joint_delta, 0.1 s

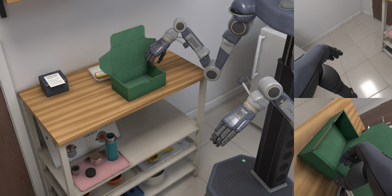R joints 48 25 -7 113 23 -100 -50, 421 -436 103, 8 -33 -94, 97 24 0, 34, tips 15 22 124, 21 71 125, 4 71 125, -12 72 122, -28 74 109. L joints 65 38 -60 128 36 -98 36, 429 221 136, 7 -22 -97, -99 -15 -3, 96, tips 15 12 123, 21 -106 124, 4 -106 125, -13 -107 122, -28 -104 102. Torso joints 577. Base. Camera 1066 1001 994, -31 -75 -58, -92 40 -2

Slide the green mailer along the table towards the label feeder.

R500496500499499505498499t500500500i500500500m500500500r500500500l500500500 B500500500
